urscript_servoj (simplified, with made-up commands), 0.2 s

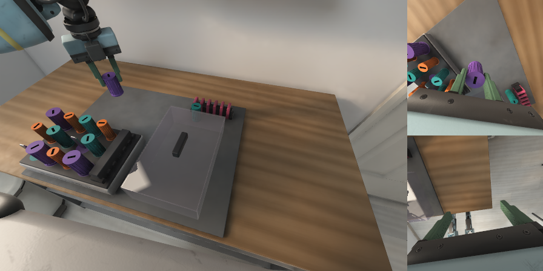R joints 14 133 41 112 133 -87 44, 412 -282 1083, 0 0 -100, 0 -100 0, 110. L joints 131 52 -88 83 -87 99 -108, 579 367 941, 1 1 -100, 66 -75 0, 37. Torso joints 330. Base. Head 11 52. Camera 213 15 1223, 60 12 -79, 20 -98 0
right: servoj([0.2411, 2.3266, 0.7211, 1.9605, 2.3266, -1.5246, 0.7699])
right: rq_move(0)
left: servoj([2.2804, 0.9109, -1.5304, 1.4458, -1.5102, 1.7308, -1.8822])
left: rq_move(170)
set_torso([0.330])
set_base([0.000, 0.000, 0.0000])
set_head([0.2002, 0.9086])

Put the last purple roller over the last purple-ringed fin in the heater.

left: servoj([2.3094, 1.0677, -1.4963, 1.6762, -1.4591, 1.7852, -1.5447])
left: rq_move(254)
set_base([0.000, 0.000, -0.0001])
